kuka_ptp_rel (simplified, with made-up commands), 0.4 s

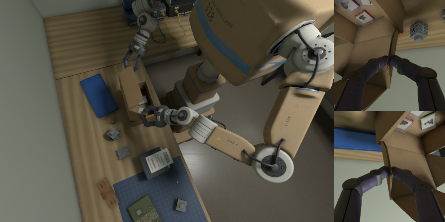R joints 53 45 -86 116 -18 -44 2, 438 -122 178, 61 43 -66, -46 88 15, 0, tips 0 -7 145, 0 7 146. L joints 54 47 -81 109 -24 -29 -4, 457 129 178, 55 -52 -66, 59 80 -14, 0, tips 0 8 145, 0 -6 146. Torso joints 626. Base. Camera 511 355 828, -23 -29 -93, -91 41 10

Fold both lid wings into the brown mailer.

R: PTP_REL {A1 -12.37, A2 -9.95, A3 -8.42, A4 -1.28, A5 46.95, A6 -12.26, A7 -23.99}
L: PTP_REL {A1 -12.47, A2 -4.70, A3 -3.74, A4 3.61, A5 27.93, A6 -14.89, A7 -6.94}
SET_torso({t1 0.9})
